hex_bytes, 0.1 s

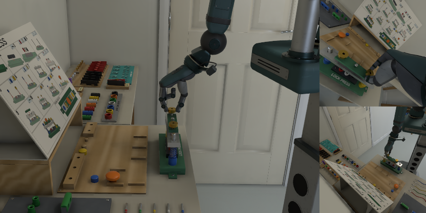R 48 423 1049, 0 100 0, -100 0 4, 11, tips 15 28 124, 15 63 125, 6 45 63. Base. Camera 558, 1 37 93, 100 -3 0

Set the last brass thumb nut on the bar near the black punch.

801802815800800800FFF800800800800800800800800800800800800
